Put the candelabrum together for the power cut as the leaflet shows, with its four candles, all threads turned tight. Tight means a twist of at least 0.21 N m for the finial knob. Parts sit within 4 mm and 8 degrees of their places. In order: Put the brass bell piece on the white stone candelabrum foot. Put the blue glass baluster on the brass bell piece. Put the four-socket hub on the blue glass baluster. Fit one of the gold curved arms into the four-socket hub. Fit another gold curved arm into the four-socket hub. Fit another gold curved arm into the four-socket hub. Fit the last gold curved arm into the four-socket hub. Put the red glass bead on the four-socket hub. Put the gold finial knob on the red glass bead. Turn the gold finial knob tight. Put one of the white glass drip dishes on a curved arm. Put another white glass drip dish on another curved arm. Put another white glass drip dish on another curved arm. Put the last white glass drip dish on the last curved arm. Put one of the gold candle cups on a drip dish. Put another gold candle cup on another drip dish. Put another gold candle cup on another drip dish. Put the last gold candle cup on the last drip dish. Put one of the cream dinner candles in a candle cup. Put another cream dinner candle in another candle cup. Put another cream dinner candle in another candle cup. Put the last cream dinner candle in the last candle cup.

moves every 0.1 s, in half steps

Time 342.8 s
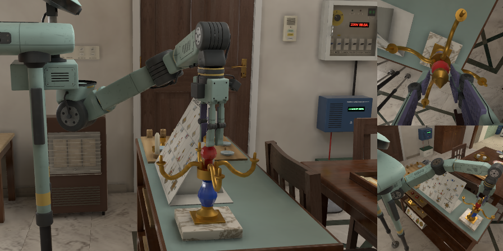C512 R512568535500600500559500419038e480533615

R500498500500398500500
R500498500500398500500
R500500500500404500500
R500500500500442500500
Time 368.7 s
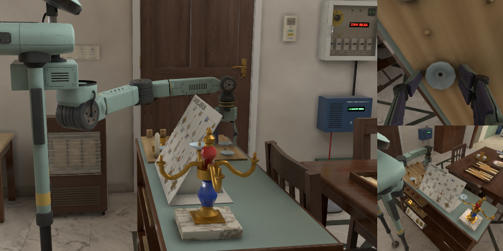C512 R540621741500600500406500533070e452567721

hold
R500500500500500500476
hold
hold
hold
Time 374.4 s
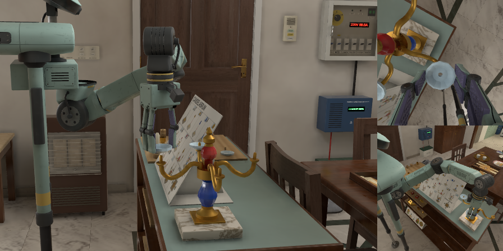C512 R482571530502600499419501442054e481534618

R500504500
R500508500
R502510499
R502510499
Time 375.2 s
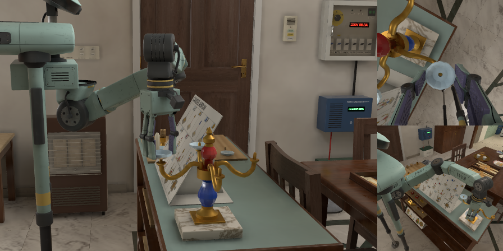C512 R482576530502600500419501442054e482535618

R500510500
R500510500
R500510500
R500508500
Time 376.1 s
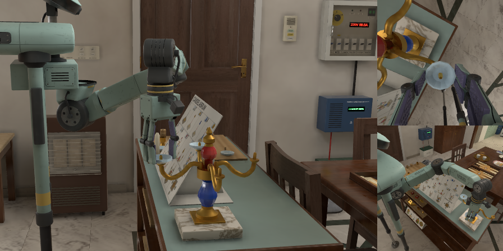C512 R482578530502600500419501442054e483536619

hold
hold
hold
hold
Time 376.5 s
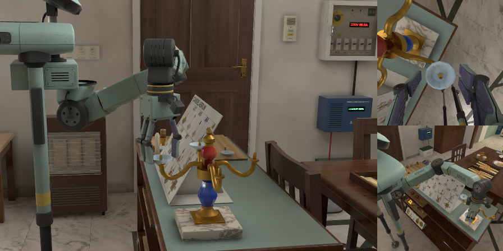C512 R482578530502600500419501442070e483536619

hold
R500490500
R499472503
R499462521
R501464548
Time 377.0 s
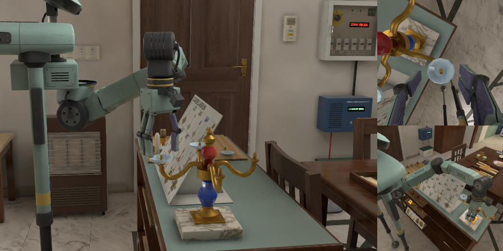C512 R482574531502600500419501442070e482534620

R505468578
R504472605
R503476616
R504478623e503500612
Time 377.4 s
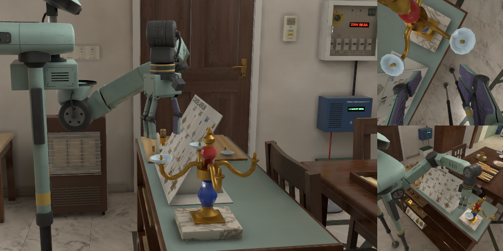C512 R483567553502600499419501442070e484530640

R505480620
R506482622
R504482623504500503500
R505484624
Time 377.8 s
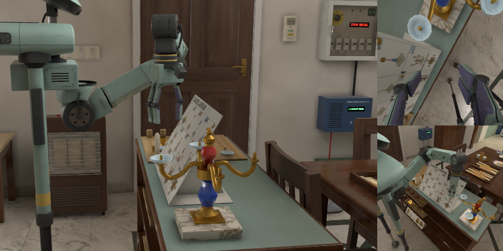C512 R484563579502600499419501442070e482532665

R504488623e478524602
R505492624e473532600
R505494624e450516607
R505496624e432504607
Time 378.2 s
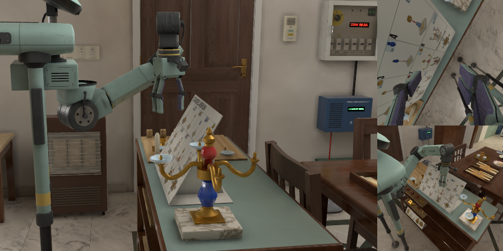C512 R485561606502600499419501442070e474537688

R502494623e416494601
R501494622e410496593
R500496624e399496585
R500496623e395498573
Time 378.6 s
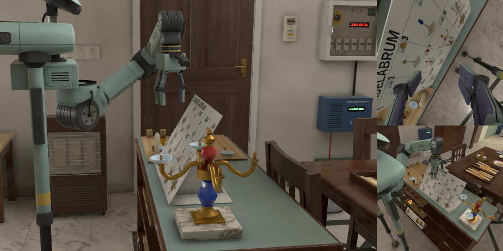C512 R485560633502600499419501442070e454537710

R495498622e393500563
R492500626e385498556
R492506622501500502500e387494542
R495512622e391500533
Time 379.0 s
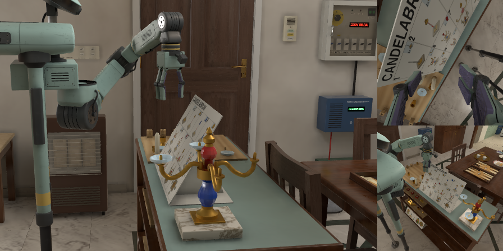C512 R484560660501600499419500442070e430537722

R505520620e406500521
R520532615e435510516
R537542604e469520513
R553552599e485510505
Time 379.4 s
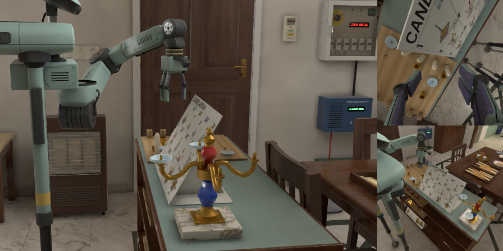C512 R488566685500600499419500442070e415540727

R564556591503500501500e508510503
R573558582
R579562571
R581566565
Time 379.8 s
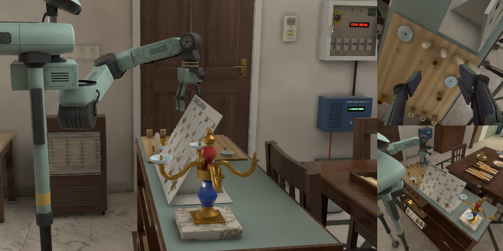C512 R503579703499600499419499442070e420544728

R583570560
R586574554
R585574547
R585576543
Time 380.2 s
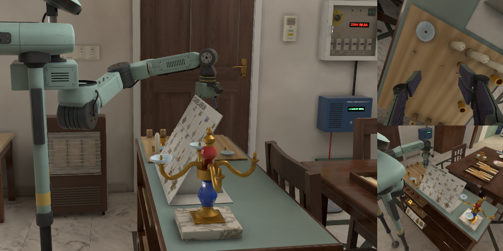C512 R520594716499600499419499442070e433553727

R575568535
R558552523
R535530512
R514512502
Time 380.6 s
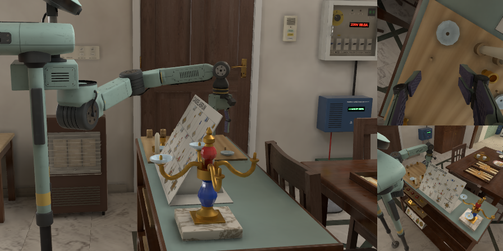C512 R532606722499600500419499442070e443558725

R506504499
hold
hold
hold
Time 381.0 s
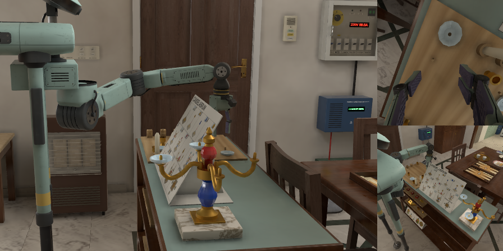C512 R533606722500600500419500442070e444558724

hold
B500495500
B501485500
B502476500
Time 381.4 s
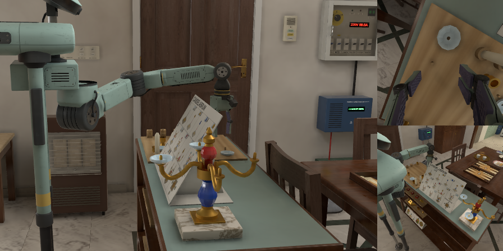C512 R534606718500600500419500442070e444558722

B502470500
B501468500
B501470500
B501477500
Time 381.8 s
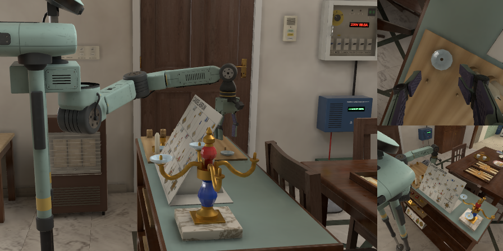C512 R538606705500600500419500442070e449558709

B501485500
hold
hold
hold
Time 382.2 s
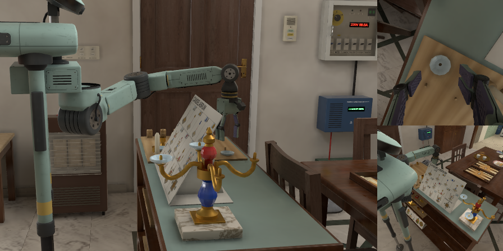C512 R539606703500600500419500442070e450558706

hold
hold
hold
hold
R500522500
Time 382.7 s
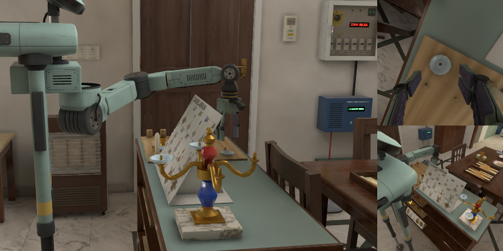C512 R539606703500600500419500442070e450558706

R500544500
R500558500
R499560498
R502546499
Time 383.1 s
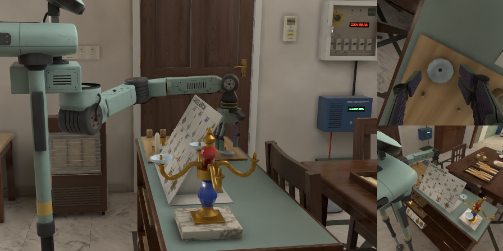C512 R539617703500600500419500442070e449564707

R500530500
R500514500
hold
hold
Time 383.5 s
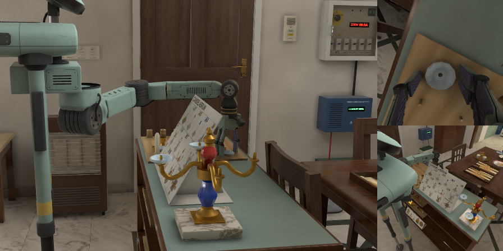C512 R539622703500600500419500442070e449566707

R500500500500500500476
hold
hold
hold
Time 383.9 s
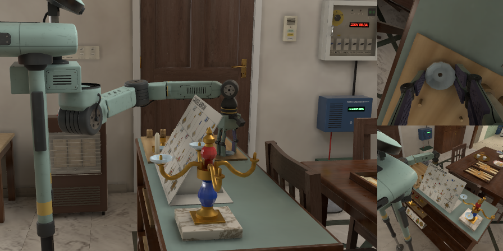C512 R539622703500600500419500442055e449566707

hold
hold
hold
hold
R500496500
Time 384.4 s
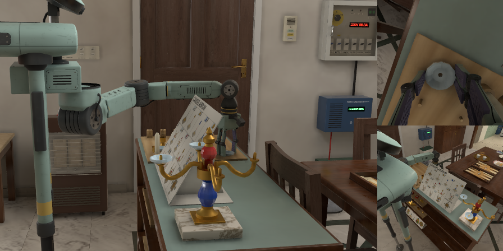C512 R539622703500600500419500442054e449566707

R499478498
R500454491
R501434466500502500500
R504426440500506500500
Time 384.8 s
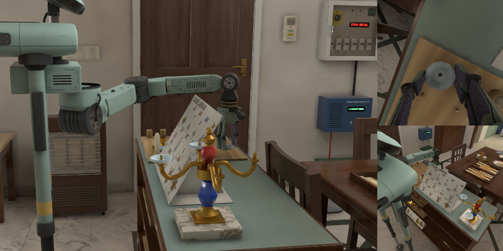C512 R539613700500600500418500442054e450561707

R506424421500510500500
R505424409498514501500
R504432403498516501500
R505440395498518501500
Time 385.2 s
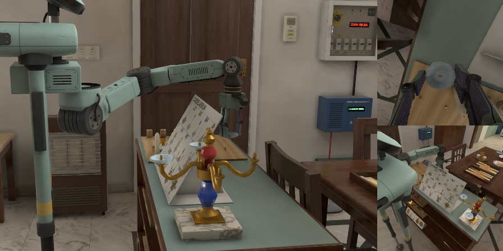C512 R540596680501600500413500450054e454553702

R507450390498520501500
R507456386498520501500
R507460390498520501500
R507460386498524501500
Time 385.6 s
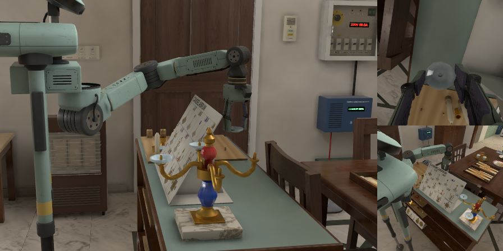C512 R542586656500600499407500464054e463547694

R505462386500524500500
R506460384500524500500
R507462386498524501500
R507466386498524501500
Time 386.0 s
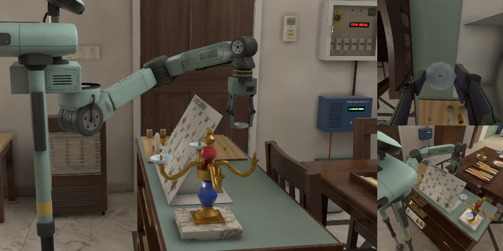C512 R543577630499600499402499483054e474542682

R505468386498524501500
R504468385500524500500
R505464382500524500500
R505464386500524500500
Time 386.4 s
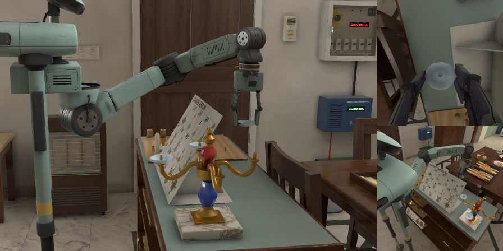C512 R544570605498600500400498501054e484538665

R503470383497524499500
R500478380497522499500
R497488379499518498500
R495498380499516498500
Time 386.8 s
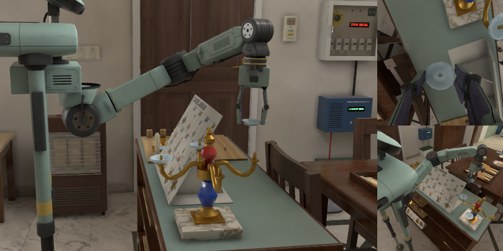C512 R544565579498600499402498517054e491535644

R495506380500516500500
R495512380500514500500
R492518384499510498500
R491522395499508498500
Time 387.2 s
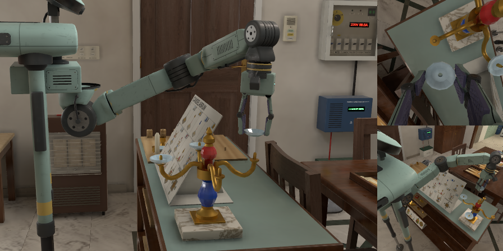C512 R543567552497600500404497527054e494537621

R495526420
R497526448
R500516478
R502504495
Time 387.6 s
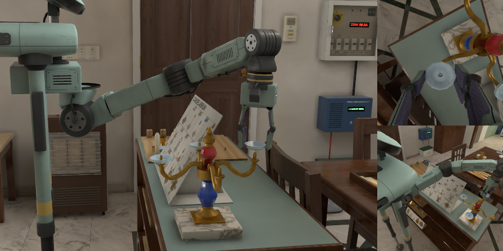C512 R542572540498600500404498529054e493539610

R500500500
hold
hold
R500504500498500501500
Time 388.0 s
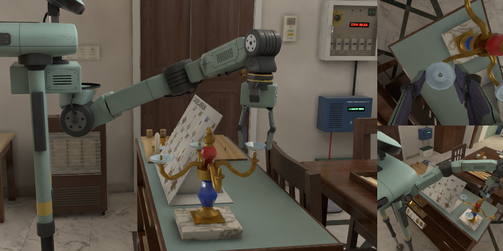C512 R542572540498600499404498529054e494540610

R500508500
R500510500
R500510500
R500510500
